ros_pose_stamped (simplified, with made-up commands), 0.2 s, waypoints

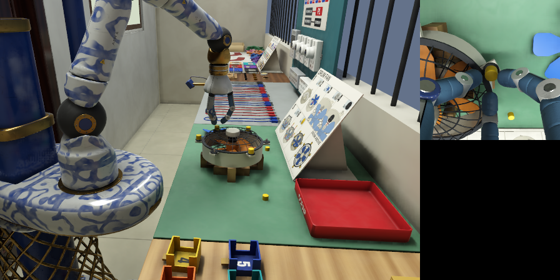R 281 360 930, -1 0 -100, 21 98 0, 20, tips 0 -18 146, 15 9 147, -15 9 146. Base. Camera 613 -569 1256, -33 87 -38, 93 36 1
pose: {position: {x: 0.2812, y: 0.3601, z: 0.9301}, orientation: {x: -0.106, y: -0.994, z: -0.001, w: 0.003}}
gripper: {position: 0.0195}
thumb: {thumb_x: 0.0000, thumb_y: -0.0180, thumb_z: 0.1464}
index: {index_x: 0.0153, index_y: 0.0089, index_z: 0.1469}
middle: {middle_x: -0.0153, middle_y: 0.0087, middle_z: 0.1463}
base: {forward: 0.0000, left: 0.0000, turn_left: 0.000}

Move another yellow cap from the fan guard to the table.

pose: {position: {x: 0.2804, y: 0.3606, z: 0.9109}, orientation: {x: -0.111, y: -0.994, z: 0.000, w: -0.001}}
gripper: {position: 0.0196}
thumb: {thumb_x: 0.0000, thumb_y: -0.0179, thumb_z: 0.1461}
index: {index_x: 0.0155, index_y: 0.0088, index_z: 0.1473}
middle: {middle_x: -0.0152, middle_y: 0.0093, middle_z: 0.1460}
base: {forward: 0.0001, left: 0.0000, turn_left: 0.000}
